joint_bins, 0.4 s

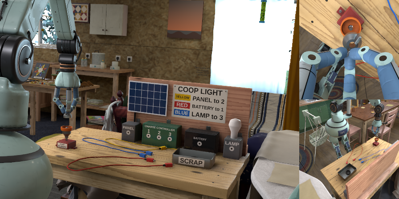R joints -21 30 104 -4 39 97, 446 180 151, 0 -1 -100, 30 -95 0, 0, tips 0 -11 145, 7 4 144, -3 3 145. Torso joints 291. Base. Camera -693 -761 431, 88 45 -15, 47 -88 6

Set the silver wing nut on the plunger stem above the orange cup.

128 130 130 129 120 127 23 128 128 128 128 128 128 127 127 128 128 128 128 128
